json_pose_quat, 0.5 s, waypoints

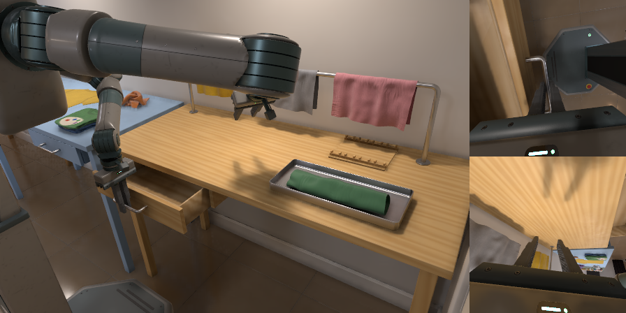R 607 -299 978, 43 61 -67, -82 58 0, 50. L 244 -23 713, 0 0 -100, -100 -2 0, 12. Base. Camera -269 -960 1419, 68 56 -48, 60 -80 -8
{"right": {"position": [0.607, -0.299, 0.978], "rotation": [0.364, -0.420, 0.810, 0.186], "gripper": 0.050}, "left": {"position": [0.244, -0.023, 0.713], "rotation": [0.000, 0.712, -0.702, 0.002], "gripper": 0.012}, "base": [0.000, 0.000, 0.000]}

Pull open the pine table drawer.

{"left": {"position": [0.193, -0.023, 0.712], "rotation": [0.025, 0.709, -0.705, -0.022], "gripper": 0.000}, "base": [0.000, -0.001, 0.000]}
